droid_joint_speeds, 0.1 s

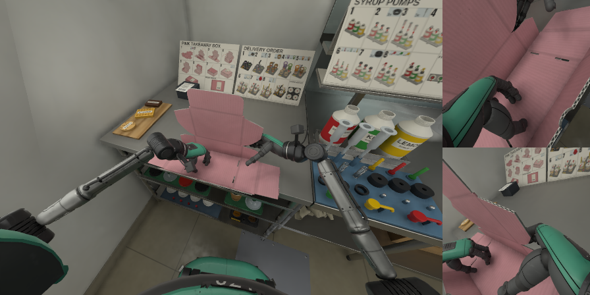R joints 18 23 -16 103 69 -57 28, 491 -28 95, -18 85 -50, 98 17 -6, 96, tips 15 -12 123, 21 96 126, 4 106 125, -13 107 122, -28 104 102. L joints 25 47 -37 115 44 -61 9, 457 145 18, 1 -1 -100, -81 58 -2, 37, tips 15 -21 124, 24 -72 125, 6 -74 126, -9 -40 66, -21 -40 59. Torso joints 273. Base. Head 7 42. Camera 117 16 508, 67 9 -73, 12 -99 -1

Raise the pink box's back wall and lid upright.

[0.00, 0.00, 0.00, 0.00, 0.00, 0.00, 0.00, 0.00, 0.000, 0.000, 0.000, 0.000, 0.000, 0.000, 0.000, 0.000, 0.000, 0.000, 0.000, 0.000, 0.000, 0.000, 0.000, 0.00, 0.00, 0.00, 0.00, 0.00, 0.00, 0.00, 0.77, 0.000, 0.000, 0.000, 0.000, 0.000, 0.000, 0.000, 0.001, -0.010, 0.000, 0.000, 0.000, 0.000, 0.000, 0.000, 0.000, 0.000, 0.000, 0.00, 0.00, 0.00]
